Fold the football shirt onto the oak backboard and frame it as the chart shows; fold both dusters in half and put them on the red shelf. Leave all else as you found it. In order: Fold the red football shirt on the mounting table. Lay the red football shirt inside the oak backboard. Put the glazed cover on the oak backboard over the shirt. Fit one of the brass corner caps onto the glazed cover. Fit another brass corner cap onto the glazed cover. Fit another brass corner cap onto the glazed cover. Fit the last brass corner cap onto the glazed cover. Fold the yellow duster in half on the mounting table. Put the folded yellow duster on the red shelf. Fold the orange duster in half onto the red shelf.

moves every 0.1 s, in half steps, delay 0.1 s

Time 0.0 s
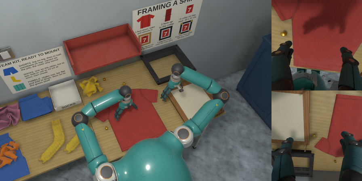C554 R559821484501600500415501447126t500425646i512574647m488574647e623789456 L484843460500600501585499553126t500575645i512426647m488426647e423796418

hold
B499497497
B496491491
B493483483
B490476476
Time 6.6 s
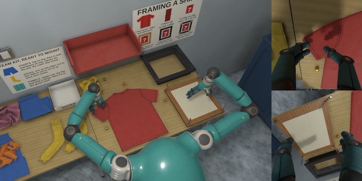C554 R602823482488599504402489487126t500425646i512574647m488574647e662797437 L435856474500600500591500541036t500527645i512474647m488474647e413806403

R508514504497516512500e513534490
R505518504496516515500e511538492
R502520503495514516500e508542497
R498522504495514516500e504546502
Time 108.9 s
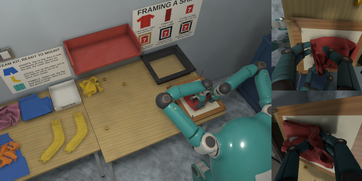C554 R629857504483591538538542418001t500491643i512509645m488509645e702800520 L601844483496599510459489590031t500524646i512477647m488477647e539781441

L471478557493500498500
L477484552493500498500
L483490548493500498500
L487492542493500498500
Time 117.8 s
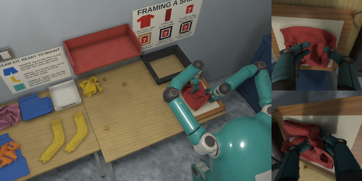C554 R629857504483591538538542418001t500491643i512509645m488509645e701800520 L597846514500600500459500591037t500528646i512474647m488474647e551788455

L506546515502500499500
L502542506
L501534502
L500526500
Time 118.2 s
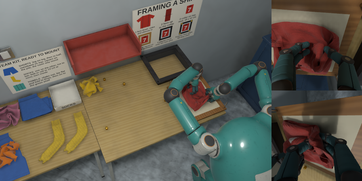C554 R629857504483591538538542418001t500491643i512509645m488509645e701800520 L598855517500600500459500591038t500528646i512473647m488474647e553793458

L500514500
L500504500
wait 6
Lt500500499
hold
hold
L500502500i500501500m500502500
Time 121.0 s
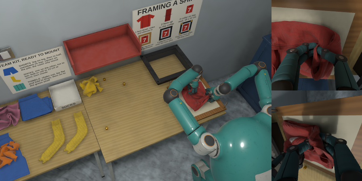C554 R629857504483591538538542418001t500491643i512509645m488509645e701800520 L599859517500600500459500591000t500506641i512491644m488491645e552795459

Li500514494m500515493
Lt500485492
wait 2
L500492497
L499484496501500502500
L498478491504500502500
L500476490505500504500
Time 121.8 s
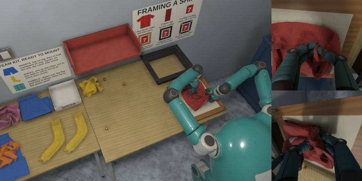C554 R629857504483591538538542418001t500491643i512509645m488509645e701800520 L598857516499600501459499591000t500506641i512492644m488492645e552794458

L499472488505500504500
L498470484508500504500
L499472478508500504500
L500476477507500502500
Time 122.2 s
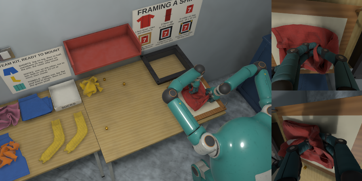C554 R629857504483591538538542418001t500491643i512509645m488509645e702800520 L598851513497600507459493591000t500506641i512492644m488492645e550790455

L500480477505500504500
L500484477505500504500i500514494
L502488479504500502500
L502492483504500502500m500515493
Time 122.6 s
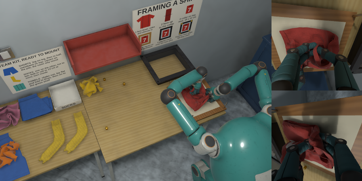C554 R629857504483591538538542418001t500491643i512509645m488509645e702800520 L598847508494599511459488590000t500507641i512492644m488492645e547786452

L501496492
L500498497
hold
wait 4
L500498493503500500500
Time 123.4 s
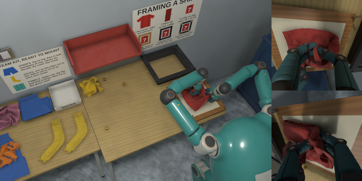C554 R629857504483591538538542418001t500491643i512509645m488509645e701800520 L598846506494599512459486590000t500507641i512492644m488492645e546785451

L499494486
L500492480504500502500
L502494479504500502500
L502496476506500501500e491486484
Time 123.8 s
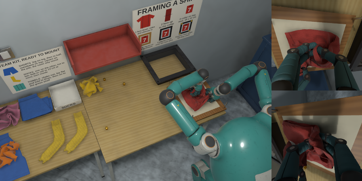C554 R629857504483591538538542418001t500491643i512509645m488509645e701800520 L598845503493599514459484590000t500507641i512492644m488492645e544784449

L500498473507500502500m500515493
L500498470508500504500t500484492
L503500468508500504500
L504502465508500504500
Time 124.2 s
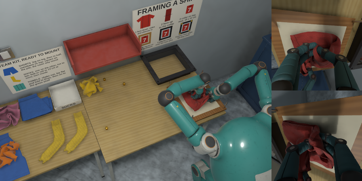C554 R629857504483591538538542418001t500491643i512509645m488509645e702800520 L599844498491598519460479589000t500507641i512492644m488492645e542782445

L505506461510500503500m500516493
L507512462510500503500i500515493
L506516465509500506500
L506520468508500504500t500484491
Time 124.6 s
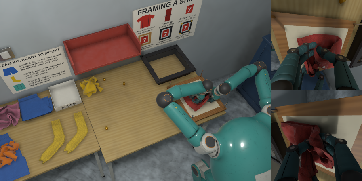C554 R629857504483591538538542418001t500491643i512509645m488509645e702800520 L600846490489596526460471587000t500506642i512492645m488492645e540780442

L507522472508500504500m500516492
L506524478
L505522484504500502500e504500505
L503520488
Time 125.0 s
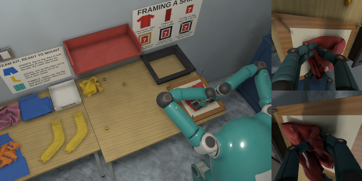C554 R629857504483591538538542418001t500491643i512509645m488510645e702800520 L601850484486594532461465585000t500506642i512492645m488492645e540781443

L503518488
L503518490501500502500
R500500500 L502516493
hold
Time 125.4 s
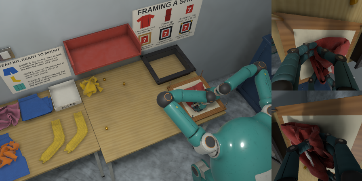C554 R629857504483591538538542418001t500491643i512509645m488510645e701800520 L602855481485593533461463585000t500506642i512493645m488492645e541782444

hold
Ri500485493
Rm500483492 L500500500502500499500
hold
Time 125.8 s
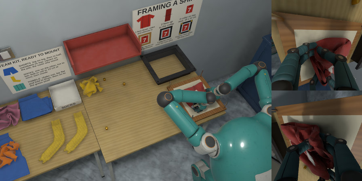C554 R629857504483591538538542418001t500491643i512509645m488510645e701800520 L602856481485593534462463585000t500506642i512493645m488492645e541783445

hold
hold
R501504502496502498500 L495504504498500501500
R501506502492502496500 L491510512496500501500
R502508503490500497500 L489510516494500499500
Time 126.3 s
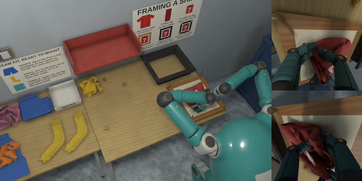C554 R629857504484591537538541417001t500491643i512509645m488510645e701800520 L602856481485593534462463585000t500506642i512493645m488492645e541783445

R502506503490500497500 L490510513
R501504502 L493506508
hold
hold
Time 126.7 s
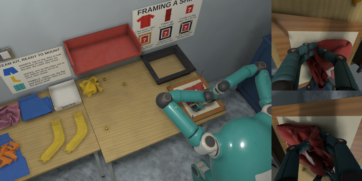C554 R629859504486594532539535415001t500491643i512509645m488510645e703801520 L600858484485594531462465586000t500506642i512493645m488492645e540785445

hold
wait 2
R500500500499500498500t500516492i500487495m500486494 L500500500497500500500t500487494i500512495m500514494
R502500499496500498500t500515493i500489495m500487495 L502500499t500488495i500511496m500512495
R502500499496500498500t500510496i500492497m500491497 L500500497496500498500t500493497i500507497m500508496
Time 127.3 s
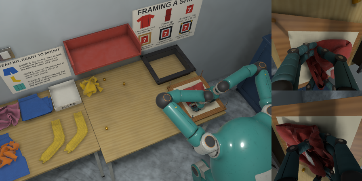C554 R629859504486594531539534414001t500491643i512509645m488510645e702801520 L600858484486594530461466586000t500507642i512492645m488492645e540785445

R502500499496500498500t500499500i500501500m500500499 L500500497495500496500t500503501i500498500m500499499
R502500499495500496500t500489502i500510502m500509501 L502500499495500496500t500511503i500491501m500491501
R502500499493500498500t500492502i500507501m500506501 L502500499495500496500t500510503i500492501m500492501
R500500497493500498500t500485502i500514501m500514501 L502500499493500498500t500514502i500488501m500488501
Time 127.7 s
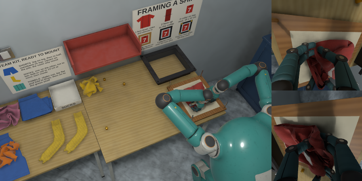C554 R630859504488595527540530413012t500485645i512514646m488514646e703801520 L600858483488595527461470587008t500513644i512488646m488488646e539785444

R500500497495500496500t500494500i500505500m500505500 Lt500506501i500495501m500495501
R500500497496500498500t500491500i500508500m500508500 L502500499496500498500t500507500i500493500m500493500
R500498500497500500500t500496500 Lt500503500i500496500m500496500
hold
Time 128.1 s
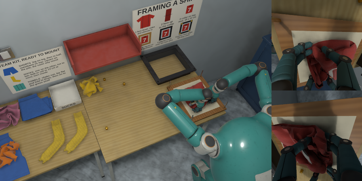C554 R630859503489597524540526412031t500475646i512523647m488523647e703801521 L601858483489597524460474588026t500522646i512479647m488479647e539786444

R500500500t500499500
hold
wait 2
R504502495492500496500 L497496500497500500500
R506502488487500492500 L497490500496500498500
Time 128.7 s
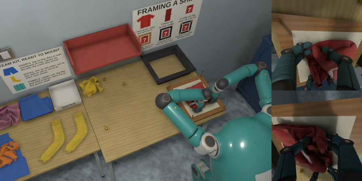C554 R630859503490597523540525412035t500473646i512526647m488526647e703801521 L601858483489597523460474588030t500524646i512477647m488477646e539786444

R506502485484500492500 L498484501495500496500
R508502484481500492500 L497482500492500496500
R511502482484500492500 L496476501493498498500
R513502478491500494500 L494470499496500498500e500480487
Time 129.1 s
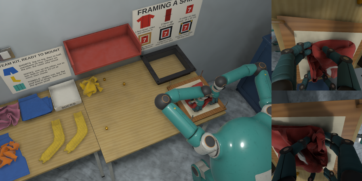C554 R632859499496599510541511409036t500473646i512526647m488526647e703802521 L600854483492598519459480589030t500524646i512477647m488477646e538785443

R514500475493500498500e502494499 L493466500496500498500
R514500475493500498500 L493466500496500498500
R514500475 L493466500494500499500
R512500476 L492468503
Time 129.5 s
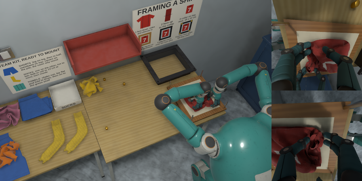C554 R634859494498600505541505409036t500473646i512526647m488526647e703802521 L599847483493599516459483590030t500524646i512477647m488477646e537782440

R512502479 L495472504497500500500
R510502480 L497476502496500498500
R508500484 L494482502
R505500486 L494486502
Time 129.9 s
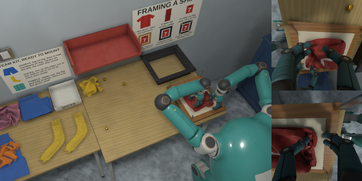C554 R637860489498600505541505409036t500473646i512526647m488526647e703802521 L597841483494599513459486590030t500524646i512477647m488477646e537779438

R502500493 L498490501
hold
hold
R500500500
hold
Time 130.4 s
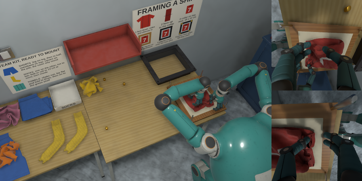C554 R637860488498600505541505409036t500473646i512526647m488526647e703801521 L597839484494599513459486590030t500524646i512477647m488477646e537779438

R500498500 L500500500499500498500
R502488499 L497498502
R502474499 L494494502497500500500
R503466498503500500500 L492492503497500500500
R503462498 L491490504496500498500
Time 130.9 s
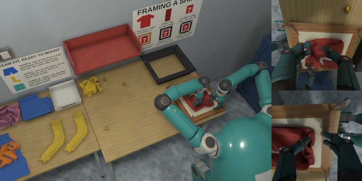C554 R637858488498600505541505409036t500473646i512526647m488526647e703800520 L597839484495599512459487590030t500524646i512477647m488477646e537779437

R504456499503500500500 L489490506496500498500
R504452502503500500500 L489490506496500498500
R506450505500500500500e515468494 L489488506495500496500
R510452510497500500500 L488488504492500496500
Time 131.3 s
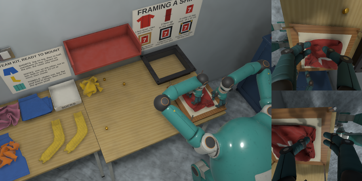C554 R638847487497600507541507409036t500473646i512526647m488526647e704795519 L594837485496600509459490590030t500524646i512477647m488477646e536779437

R517458520496500498500 L488490504492500496500
R522464529494500495500 L489494506493500498500
R522470533493500498500 L491494504494500499500
R522476533494500499500 L492496503494500499500
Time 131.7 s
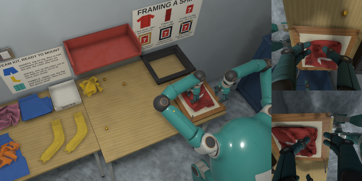C554 R642838491499600504541504409036t500473646i512526647m488526647e710790518 L592834486499600503458497591030t500524646i512477647m488477646e535779436

R520482530496500498500 L494496502496500498500
R515488524498500497500 L497498502496500498500
R510494513 L497498502
R504498505
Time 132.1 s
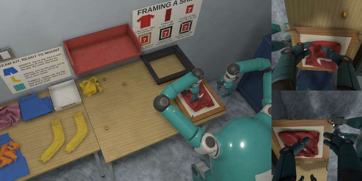C554 R646834498500600500541500409036t500473646i512526647m488526647e716790517 L590834486500600500458500591030t500524646i512477647m488477646e535780436

hold
hold
R489500508 L501500512
R479500518t500501500i500499500m500499500 L502502523
